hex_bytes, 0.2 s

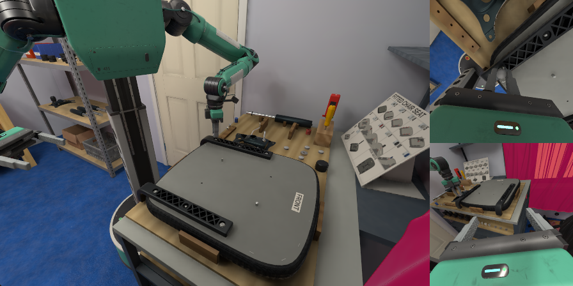R -487 295 455, 96 26 -7, -8 1 -100, 110. L -2 402 772, 0 100 0, 17 0 -99, 21. Base. Camera 523, -1 51 86, 100 1 0

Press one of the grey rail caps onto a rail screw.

800800800800800800000800800800800800800FFF800800800
